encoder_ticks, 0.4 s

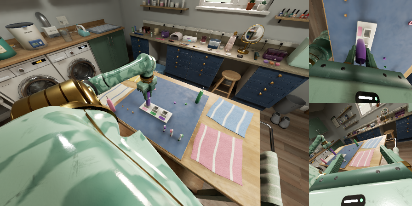R joints -35 26 40 126 -76 69 -81, 312 -328 247, 70 71 -4, 69 -69 -22, 110. L joints 7 60 1 117 117 -137 -4, 344 422 159, -1 0 -100, 98 17 -1, 27. Torso joints 427. Base. Camera 89 60 601, 43 50 -75, 76 -65 0
1646,2349,2499,3477,1183,2835,1121,110,2127,2734,2057,3385,3379,486,2007,27,427,0,0,2048

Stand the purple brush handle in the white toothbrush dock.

1645,2348,2498,3475,1184,2836,1119,110,2243,2701,1935,3378,3390,452,1759,17,427,0,0,2048
